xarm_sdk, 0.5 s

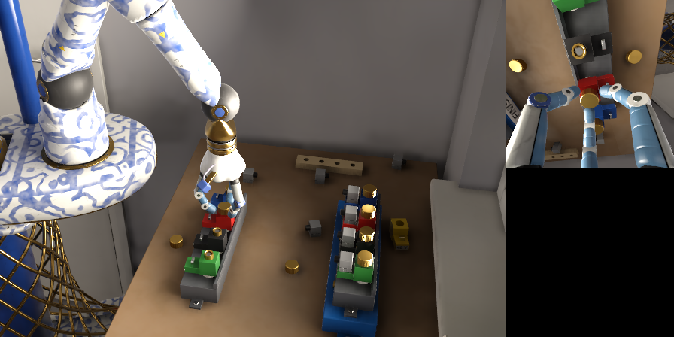R 373 -172 920, 1 1 -100, -51 86 0, 35, tips 0 -25 147, 22 12 147, -22 12 147. Base. Camera 301 -1218 1758, 10 81 -58, 99 -13 0
arm.set_servo_cartesian([373.4, -172.0, 919.7, 179.9, 0.4, -149.0])
arm.set_gripper_position(209)
arm.move_thumb(0.0, -25.2, 146.9)
arm.move_index(22.5, 12.4, 146.5)
arm.move_middle(-22.3, 12.5, 146.5)
base.move(0.0, 0.0, 0.0)

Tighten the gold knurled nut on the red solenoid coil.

arm.set_servo_cartesian([373.2, -173.0, 920.4, 180.3, 0.4, -93.5])
arm.set_gripper_position(208)
arm.move_thumb(0.0, -24.5, 146.8)
arm.move_index(22.5, 12.5, 146.5)
arm.move_middle(-21.7, 12.6, 146.4)
base.move(-0.1, 0.0, 0.0)
